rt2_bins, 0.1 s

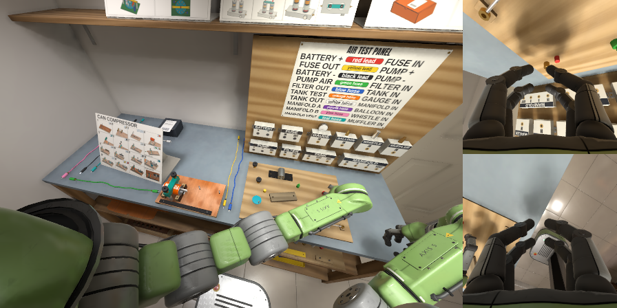R 357 -492 148, 9 -9 -99, -88 -48 -3, 15, tips 19 -16 147, 18 15 146, -18 16 147, -18 -16 146. L 532 -360 101, 50 -30 -81, 53 85 1, 20, tips 18 18 146, 18 -18 146, -18 -18 147, -18 18 146. Base. Camera 108 14 747, 65 15 -74, 23 -97 0

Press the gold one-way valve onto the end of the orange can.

0 126 128 129 128 127 128 224 128 128 128 128 128 128 128 128 128 128 128 128 126 128 129 128 127 128 215 128 128 128 128 128 128 128 128 128 128 128 128 139 125 128
